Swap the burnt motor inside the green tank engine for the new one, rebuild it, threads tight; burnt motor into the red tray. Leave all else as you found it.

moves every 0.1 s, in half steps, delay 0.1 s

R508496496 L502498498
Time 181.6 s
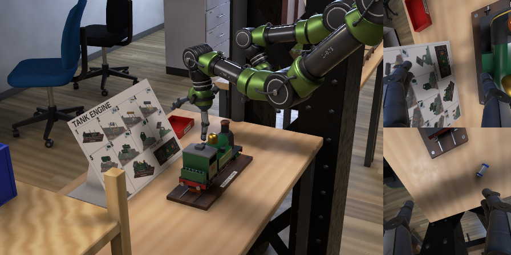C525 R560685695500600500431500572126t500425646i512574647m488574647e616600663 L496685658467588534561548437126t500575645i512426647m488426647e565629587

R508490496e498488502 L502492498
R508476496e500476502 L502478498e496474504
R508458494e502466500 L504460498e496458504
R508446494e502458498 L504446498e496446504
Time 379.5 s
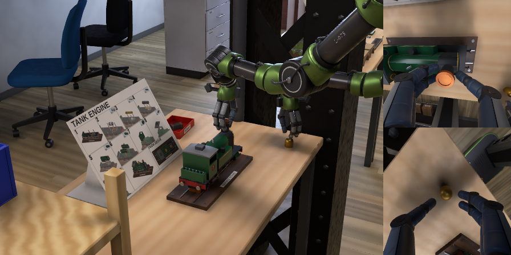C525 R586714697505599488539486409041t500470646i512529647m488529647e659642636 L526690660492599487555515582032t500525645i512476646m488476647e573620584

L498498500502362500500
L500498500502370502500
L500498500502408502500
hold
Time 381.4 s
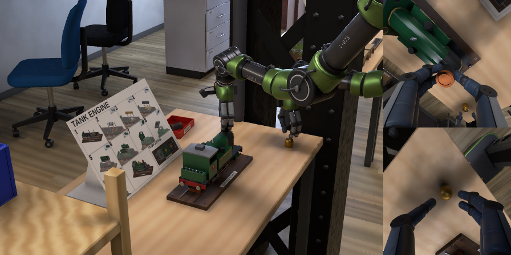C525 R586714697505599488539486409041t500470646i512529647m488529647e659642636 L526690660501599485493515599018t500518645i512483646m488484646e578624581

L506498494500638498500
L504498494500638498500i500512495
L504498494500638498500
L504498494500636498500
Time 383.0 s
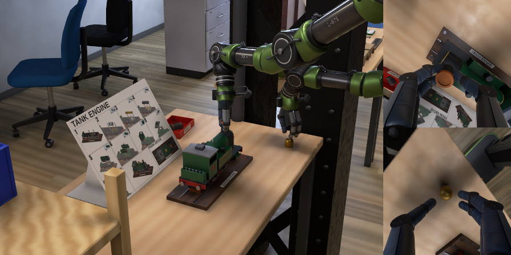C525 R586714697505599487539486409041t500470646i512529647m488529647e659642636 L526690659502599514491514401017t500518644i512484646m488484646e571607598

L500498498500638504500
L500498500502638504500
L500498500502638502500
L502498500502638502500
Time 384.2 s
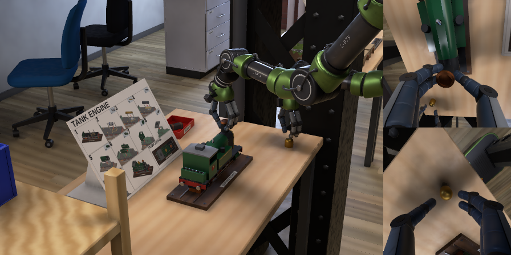C525 R586714697505599487539486409041t500470646i512529647m488529647e659642636 L526690660510599489429515569017t500519645i512484646m488485646e580625581

hold
L500498498502494500500t500489496i500508497m500508497
L500498496502482500500t500496499i500503499m500503499
L500498496502444500500t500501500i500499500m500499500
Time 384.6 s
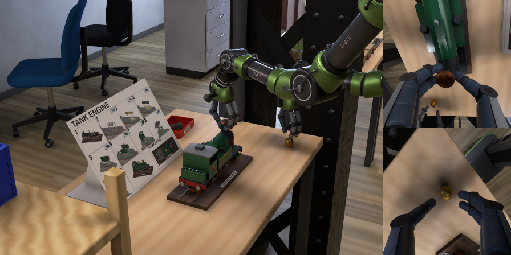C525 R586714697505599487539486409041t500470646i512529647m488529647e659642636 L526690660510599489430514570017t500519645i512484646m488485646e580625581

L500498494502404500500t500502500i500498500m500498500
L498498494502374500500t500503500i500496500m500497500
L498498494500362500500t500503500i500495500m500496500
L498498494500360502500
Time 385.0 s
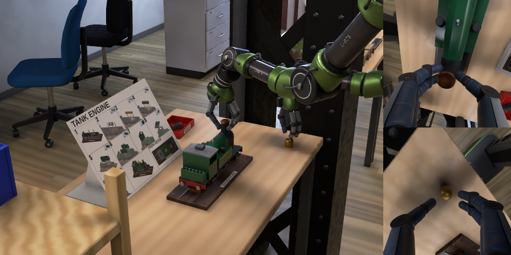C525 R586714697505599488539486409041t500470646i512529647m488529647e659642636 L526690659514599495406515531023t500522645i512482646m488482646e581624583

L500496496500360502500t500501500i500496500m500496500
L502496496500360502500m500497500
L502496496500360502500m500497500
L502496496498362500500t500501500
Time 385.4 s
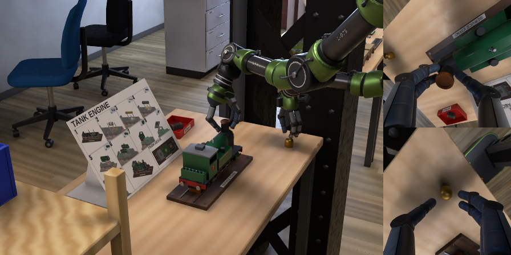C525 R586714697505599488539486409041t500470646i512529647m488529647e659642636 L526690659512599508415515450029t500524645i512478646m488478646e578618590

L504498494498362500500
L504496496500362500500i500499500
L506498494500360500500
L504496496500360498500
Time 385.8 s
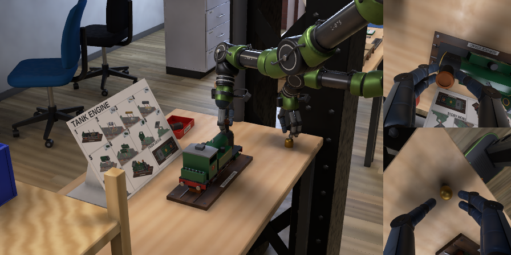C525 R586714697505599488539486409041t500470646i512529647m488529647e659642636 L526690659502599514481514403032t500525645i512477646m488476646e572609597

L504496494500360498500
L504496496500362498500
L504498496500362498500
L504498498500362498500
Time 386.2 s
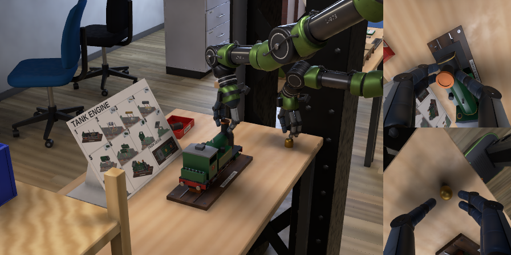C525 R586714697505599487539486409041t500470646i512529647m488529647e659642636 L526690659491599511560514421032t500525645i512476646m488476646e567603599

L504498498502360498500
L502496500502360500500
L502498498502360500500
L502498500502362500500
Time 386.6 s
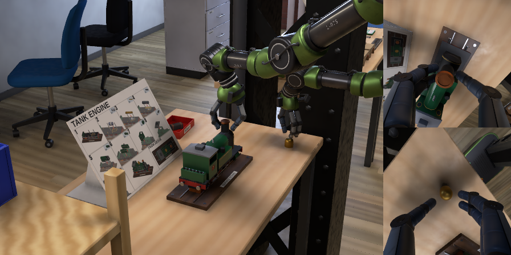C525 R586714697505599487539486409041t500470646i512529647m488529647e659642636 L526690659486599501599514492032t500525645i512476646m488476646e567609593

L500498500502362498500
L498498500502360500500
L498498500502360500500
L500498498502360500500
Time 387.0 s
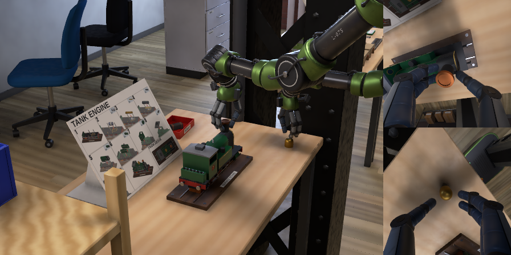C525 R586714697505599487539486409041t500470646i512529647m488529647e659642636 L526690660490599490571515568032t500525645i512476646m488476646e572618586

L500498498502362500500
L498498498502362502500
L498500498502370502500
L500498500502408502500
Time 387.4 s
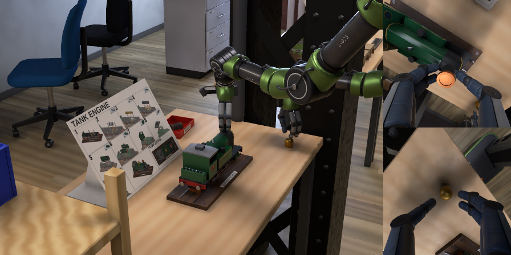C525 R586714697505599488539486409041t500470646i512529647m488529647e659642636 L526690659501599485496515599032t500525645i512476646m488476646e577624581

L500498500502452502500
hold
hold
hold
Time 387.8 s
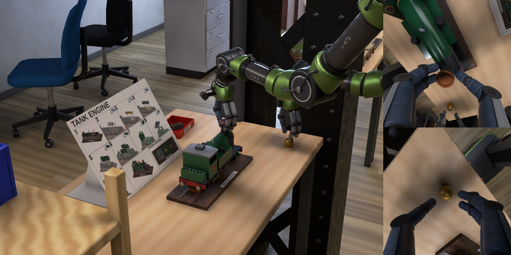C525 R586714697505599488539486409041t500470646i512529647m488529647e659642636 L525690660506599488457514589032t500525645i512476646m488476646e579625580

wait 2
Lt500492500i500507500m500508500
L502500498500502498500t500499500i500501500m500501500
L502500498500504498500t500494498i500504499m500505499
L502498498500508500500t500496500i500504500m500505500
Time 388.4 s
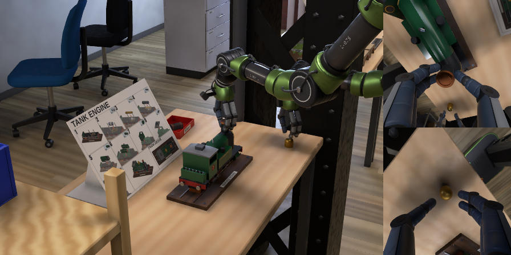C525 R586714697505599488539486409041t500470646i512529647m488529647e659642636 L526690660506599487457514589024t500521645i512479646m488480647e580625580

L502498496500516500500t500497501i500504501m500504501
L502498496500532500500t500503501i500503501m500504501
L502498496500566500500t500498499i500501499m500502499
L504500496500602500500t500491497i500505498m500505498
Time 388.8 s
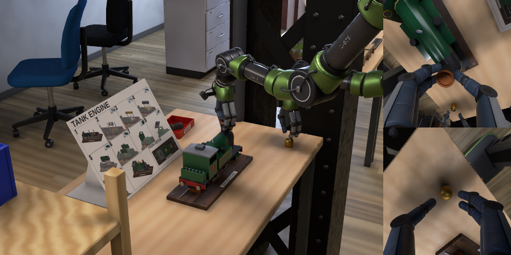C525 R586714697505599487539486409041t500470646i512529647m488529647e659642636 L526690660505599487466514593021t500520646i512482647m488483647e579625580

L504498498500626500500t500484494i500508496m500508496
L504498498500636498500t500483493i500510496m500509496
L504498496500638498500i500511496m500510496
L504496494502638498500
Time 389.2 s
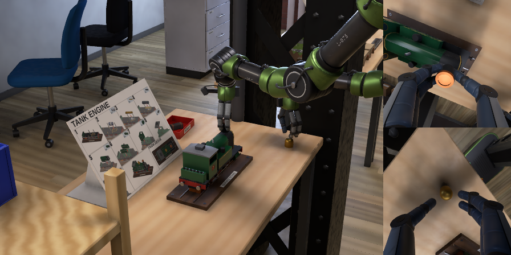C525 R586714697505599487539486409041t500470646i512529647m488529647e659642636 L526690660495599486531515594018t500519645i512483646m488485646e575622582

L504496494502638498500t500485495
L504496492500638498500
L502496492500638498500
L502496492498636498500
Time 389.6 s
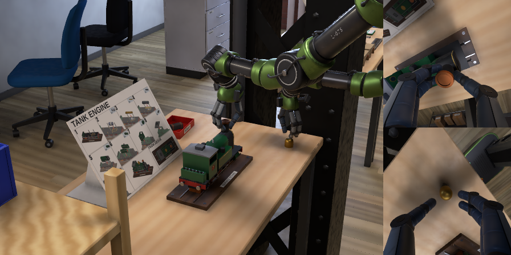C525 R586714697505599488539486409041t500470646i512529647m488529647e659642636 L526690659486599494591515540018t500518644i512483646m488484646e570615588

L500496494498636498500
L500496494498636500500
L500496494500638500500
L500496494500638500500
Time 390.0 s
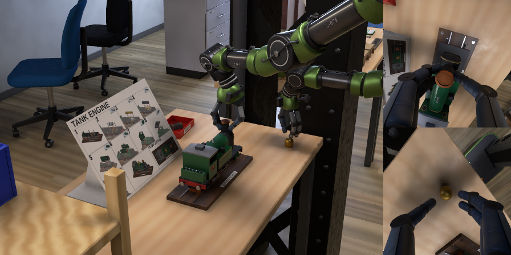C525 R586714697505599488539486409041t500470646i512529647m488529647e659642636 L526690659487599506591514460018t500518645i512483646m488484646e566605596

L500496494498638500500
L500496494498638502500
L498496496500638502500
L498496496500638502500
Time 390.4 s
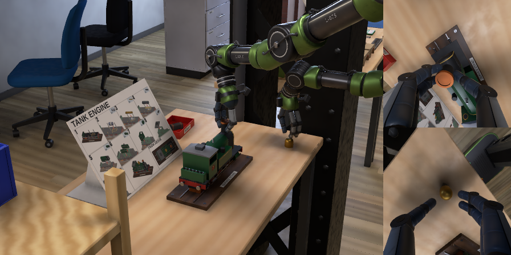C525 R586714697505599488539486409041t500470646i512529647m488529647e659642636 L526690659496599513532514406018t500518645i512483646m488484646e568602600

L498496498500638502500
L500496498500638502500
L500498500500638502500
L500498500502638502500
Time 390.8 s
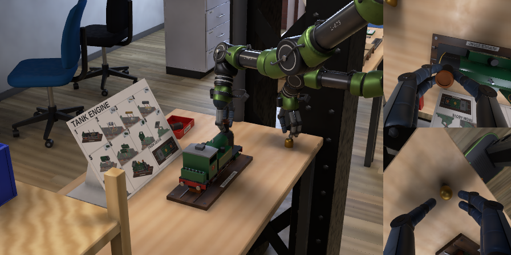C525 R586714697505599487539486409041t500470646i512529647m488529647e659642636 L525690659508599512453515413018t500518645i512483646m488484646e574611596

L500498500502638502500
L502496500502640502500
L502496500502640502500
L504498500504638502500
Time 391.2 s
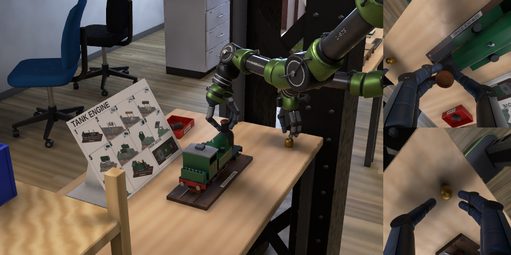C525 R586714697505599487539486409041t500470646i512529647m488529647e659642636 L525690659515599502404515477018t500518645i512483646m488484646e578619589

L504498500504638500500
L504498500504630500500
L502496498504592502500
L502496498
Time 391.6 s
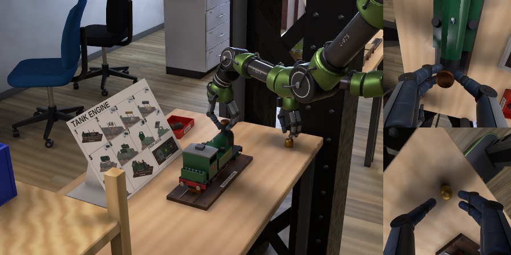C525 R586714697505599487539486409041t500470646i512529647m488529647e659642636 L525690660513599490418516555018t500518645i512483646m488484646e580624583

hold
hold
hold
L500496496502496498500t500488496i500507498m500508498
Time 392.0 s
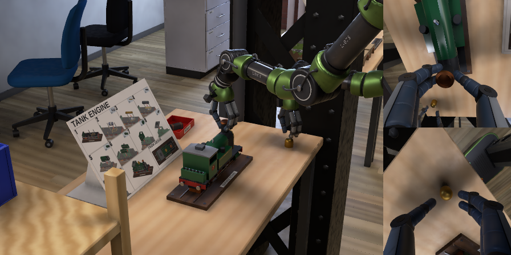C525 R586714697505599487539486409041t500470646i512529647m488529647e659642636 L525690660509599489431514571018t500518645i512483646m488484646e580625581

L500496496502484498500t500496498i500503499m500503499
L500498494500444500500t500501500i500499500m500499500
L500498494500402500500t500502500i500498500m500498500
L500498494500374502500t500503500i500496500m500497500
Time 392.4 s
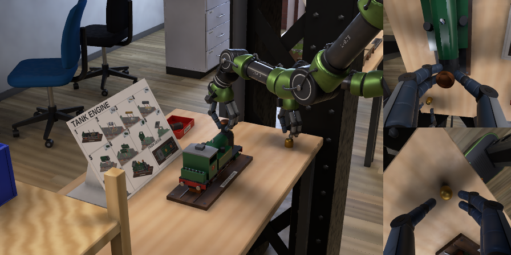C525 R586714697505599487539486409041t500470646i512529647m488529647e659642636 L525690659512599491419515557020t500520645i512483646m488483647e580625582

L500498494500364502500t500503500i500496500m500496500
L500498494500362502500i500497500
L500496496500360502500
L502498496500360502500i500498500m500497500
